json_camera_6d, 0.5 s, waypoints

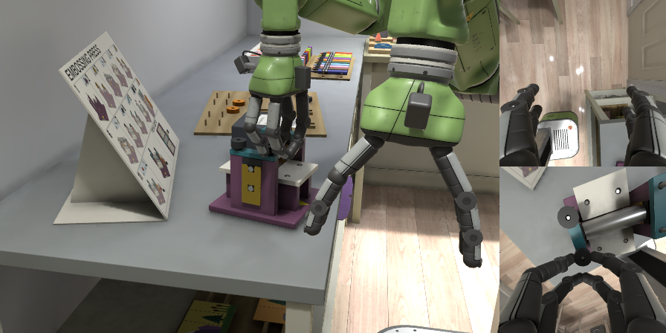R 46 -28 883, 1 93 36, 68 -27 68, 19, tips 16 -17 146, 18 18 146, -18 4 146, -18 -5 145. L 138 65 549, -13 98 16, -96 -17 24, 126, tips 18 74 147, 18 -74 147, -18 -74 147, -18 74 147. Base. Camera 1229, 0 -93 -36
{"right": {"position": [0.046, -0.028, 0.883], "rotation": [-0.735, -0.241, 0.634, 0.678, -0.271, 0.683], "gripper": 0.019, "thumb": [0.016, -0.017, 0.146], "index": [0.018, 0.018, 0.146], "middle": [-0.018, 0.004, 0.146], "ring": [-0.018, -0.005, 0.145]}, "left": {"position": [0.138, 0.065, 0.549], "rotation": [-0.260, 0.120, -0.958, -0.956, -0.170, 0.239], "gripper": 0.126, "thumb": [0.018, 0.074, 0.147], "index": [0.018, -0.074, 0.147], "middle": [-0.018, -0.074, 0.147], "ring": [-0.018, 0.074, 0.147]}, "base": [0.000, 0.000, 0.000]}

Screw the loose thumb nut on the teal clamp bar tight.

{"right": {"position": [0.045, -0.029, 0.882], "rotation": [-0.704, -0.261, 0.661, 0.711, -0.257, 0.655], "gripper": 0.003, "thumb": [0.018, 0.000, 0.138], "index": [0.017, -0.008, 0.135], "middle": [-0.018, -0.019, 0.132], "ring": [-0.018, 0.018, 0.132]}, "left": {"position": [0.138, 0.065, 0.549], "rotation": [-0.260, 0.121, -0.958, -0.956, -0.170, 0.239], "gripper": 0.126, "thumb": [0.018, 0.074, 0.147], "index": [0.018, -0.074, 0.147], "middle": [-0.018, -0.074, 0.147], "ring": [-0.018, 0.074, 0.147]}, "base": [0.000, 0.000, 0.000]}
